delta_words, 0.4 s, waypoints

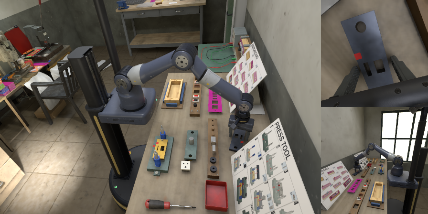R 310 825 728, 0 100 0, -90 0 44, 69. Base. Camera 1680, -7 62 78, 99 12 0

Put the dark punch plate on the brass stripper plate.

R down 1 close 8
